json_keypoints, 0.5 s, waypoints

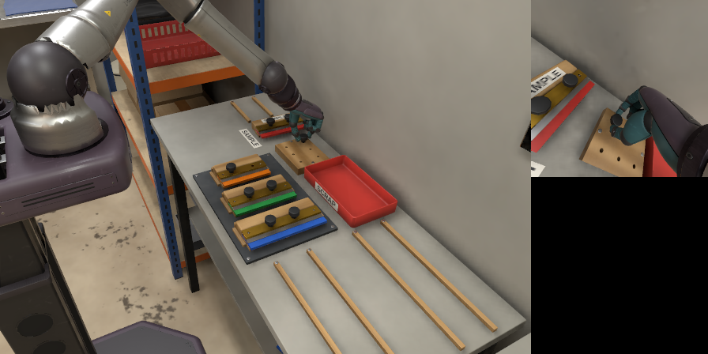R 652 152 894, 0 0 -100, 100 0 0, 11, tips 15 28 124, 16 63 125, 7 44 70, -10 40 61, -21 40 55. Base. Camera 76 -731 1552, 36 71 -61, 89 -46 0
{"arm": {"points": [652.0, 152.1, 1013.9, 636.9, 151.8, 893.8, 667.9, 151.8, 893.9], "thumb": [15.2, 27.7, 123.8], "index": [15.5, 63.2, 124.9], "middle": [6.7, 44.2, 69.6], "ring": [-9.7, 40.1, 61.1], "little": [-20.9, 39.9, 55.1]}, "base": [0.0, 0.0, 0.000]}

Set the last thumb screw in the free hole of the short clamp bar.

{"arm": {"points": [601.7, 138.7, 1061.9, 592.1, 138.5, 941.8, 612.1, 138.5, 941.9], "thumb": [16.2, 38.2, 121.0], "index": [17.1, 53.8, 122.0], "middle": [6.8, 44.2, 64.7], "ring": [-9.7, 40.5, 57.9], "little": [-21.1, 40.5, 52.4]}}
